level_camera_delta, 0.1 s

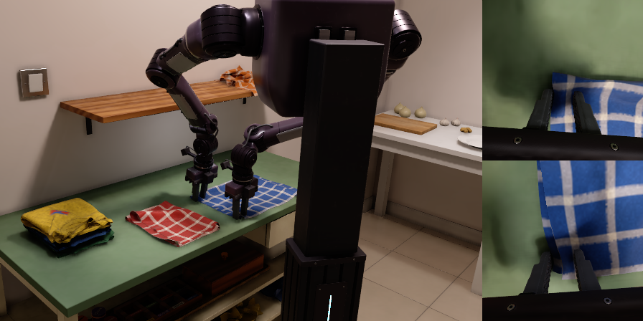R 24 698 1466, -2 100 8, 68 -4 73, 28. L -121 698 1595, -11 98 17, 69 -5 73, 26. Base. Camera 1492, 1 33 94, 100 -4 0

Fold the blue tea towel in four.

R503503503500500500495 L502502501499500500496 B500500500
